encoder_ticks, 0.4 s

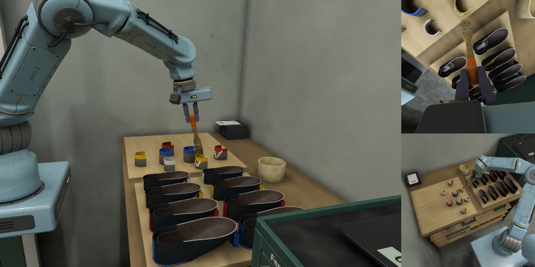R joints 49 41 73 102 -69 72 -52, 573 -17 223, 18 1 -98, 93 -33 17, 16. Torso joints 468. Camera 357 -820 416, 29 92 -28, 96 -29 3
2603,2514,2875,3209,1268,2863,1461,16,468

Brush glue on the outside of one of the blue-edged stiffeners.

2585,2519,2856,3169,1279,2876,1498,0,468
